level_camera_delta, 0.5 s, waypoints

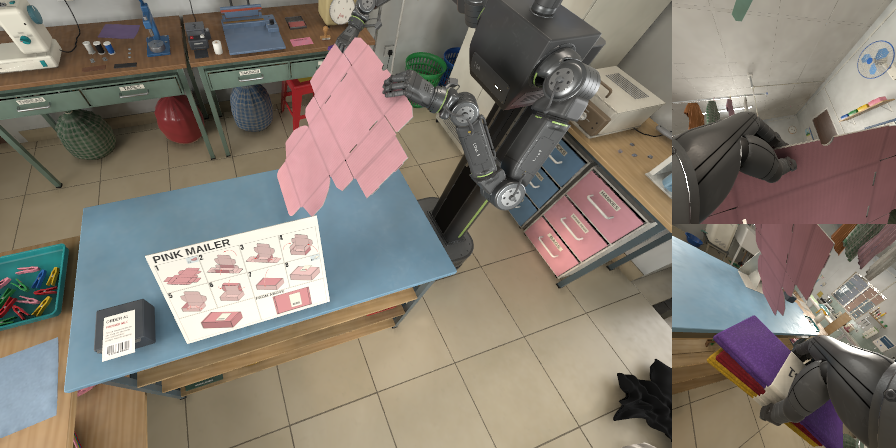R 82 716 1238, -8 99 -11, -59 -13 -80, 51, tips 13 4 104, 18 68 106, 4 68 105, -10 68 102, -23 70 92. L 163 486 744, -79 42 45, 54 82 18, 0, tips 13 -32 104, 17 -42 105, 5 -40 106, -11 -39 102, -23 -40 91. Base. Camera 1777, 5 84 54, 100 -6 0

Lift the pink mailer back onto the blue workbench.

R500603500500500500485t501518499i500490499m500496499r500496499 L500603500500500500500t500466481i497527482m499506497r502504498l500500500 B500500500
